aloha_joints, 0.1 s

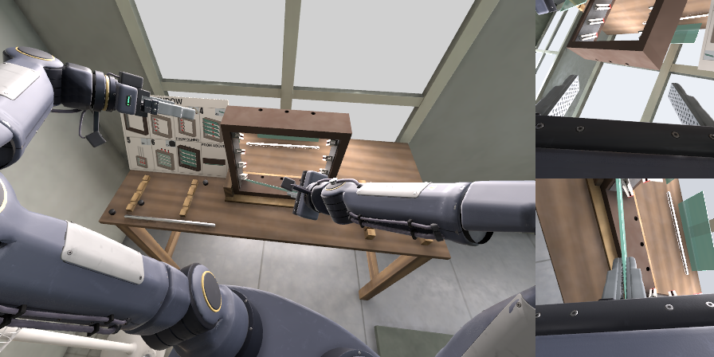R joints -35 35 4 118 -118 6 -135, 423 116 207, 43 55 -72, 83 8 55, 4. L joints 39 -10 -8 97 43 80 106, 372 387 438, 66 -52 -54, 41 85 -32, 110. Torso joints 503. Base. Camera 41 31 750, 57 24 -78, 39 -92 0
[0.683, -0.182, -0.145, 1.685, 0.754, 1.389, 1.848, 1.00, -0.604, 0.604, 0.071, 2.052, -2.059, 0.097, -2.364, 0.03, 0.503, 0.000, 0.000, 0.000]

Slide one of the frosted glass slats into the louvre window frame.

[0.683, -0.182, -0.146, 1.685, 0.754, 1.389, 1.848, 1.00, -0.410, 0.699, 0.327, 2.028, -2.237, 0.247, -2.372, 0.00, 0.503, 0.000, 0.000, 0.000]
